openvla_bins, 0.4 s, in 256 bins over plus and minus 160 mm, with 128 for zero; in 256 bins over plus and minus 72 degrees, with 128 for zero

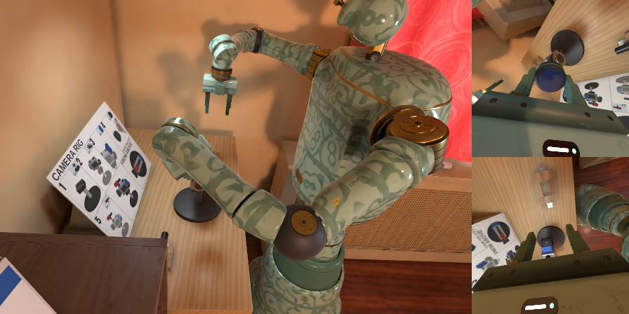R -66 -165 1020, -13 81 57, 99 8 12, 60. L -103 31 774, 8 31 95, -81 57 -11, 55. Base. Camera 734, 13 -81 -57

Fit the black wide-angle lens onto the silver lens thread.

128 128 128 128 128 128 139 129 131 144 170 130 74 104 128 128 128
